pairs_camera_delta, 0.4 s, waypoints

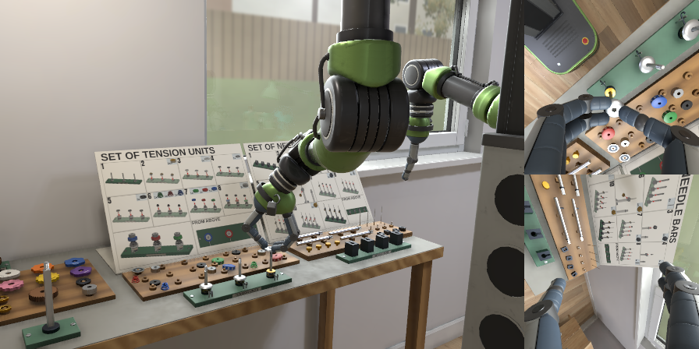R 355 -58 1242, -29 58 76, -39 -80 46, 126, tips 0 -75 146, 12 74 147, -12 74 147. L 20 167 1004, -6 98 19, -98 -10 18, 9, tips 0 17 130, 12 -9 131, -12 -9 131. Base. Camera 423, 2 -98 -19

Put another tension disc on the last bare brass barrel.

R: position x=+0 y=+0 z=+0 rotation rx=+0.0 ry=+0.0 rz=+0.0 thumb thumb_x=+0 thumb_y=+0 thumb_z=+0 index index_x=+0 index_y=+0 index_z=+0 middle middle_x=+0 middle_y=+0 middle_z=+0 | L: position x=+2 y=+5 z=-1 rotation rx=-0.1 ry=+0.0 rz=+0.0 grip=-9 thumb thumb_x=+0 thumb_y=-3 thumb_z=-2 index index_x=+0 index_y=+4 index_z=-2 middle middle_x=+0 middle_y=+3 middle_z=-2 | base forward=+0 left=+0 turn_left=+0.0
